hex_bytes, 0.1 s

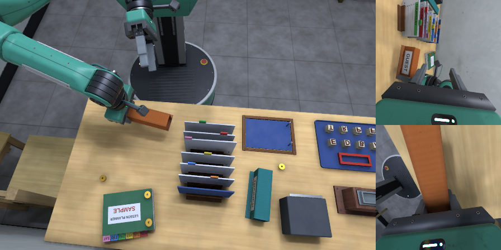R -208 687 357, 4 98 17, -27 17 -95, 43. L -115 491 401, 13 47 -87, -11 -87 -48, 60. Base. Camera 768, -2 91 41, 100 2 0

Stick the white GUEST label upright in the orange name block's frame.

7CC8248D675480A800ACD800800800800800800741800800800
